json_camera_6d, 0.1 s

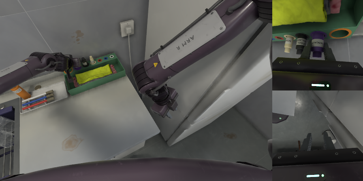R 157 95 575, 47 54 70, 57 -79 23, 32. L -369 -165 795, -10 -19 98, -99 11 -8, 33. Base. Camera 657, 0 -56 -83
{"right": {"position": [0.157, 0.095, 0.575], "rotation": [-0.673, -0.295, 0.678, 0.572, -0.789, 0.225], "gripper": 0.032}, "left": {"position": [-0.369, -0.165, 0.795], "rotation": [0.096, 0.976, 0.198, -0.990, 0.114, -0.079], "gripper": 0.033}, "base": [0.000, 0.000, 0.000]}

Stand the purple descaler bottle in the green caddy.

{"right": {"position": [0.157, 0.095, 0.575], "rotation": [-0.673, -0.294, 0.678, 0.572, -0.789, 0.225], "gripper": 0.032}, "left": {"position": [-0.370, -0.164, 0.796], "rotation": [0.096, 0.976, 0.196, -0.990, 0.114, -0.080], "gripper": 0.048}, "base": [0.000, 0.000, -0.001]}
